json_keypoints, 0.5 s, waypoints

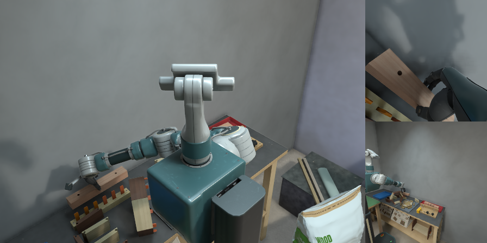R 646 62 105, -6 -27 -96, 100 0 -6, 39, tips 15 20 124, 23 74 125, 5 74 125, -10 41 57, -21 41 52. Base. Camera -422 438 1186, 62 -52 -59, -67 -74 -5
{"arm": {"points": [653.2, 94.5, 219.8, 616.7, 61.6, 106.5, 675.4, 61.6, 102.8], "thumb": [15.4, 20.0, 124.3], "index": [23.4, 73.9, 125.4], "middle": [5.4, 73.7, 125.1], "ring": [-9.9, 41.2, 56.9], "little": [-21.5, 40.5, 51.7]}, "base": [0.0, 0.0, 0.000]}

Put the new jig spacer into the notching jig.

{"arm": {"points": [604.3, 91.7, 292.6, 607.2, 60.0, 174.7, 650.4, 63.1, 183.3], "thumb": [19.2, 61.7, 107.3], "index": [21.8, 50.8, 119.4], "middle": [5.2, 52.4, 116.9], "ring": [-10.1, 42.4, 55.8], "little": [-21.3, 41.0, 50.9]}, "base": [0.0, 0.1, 0.000]}
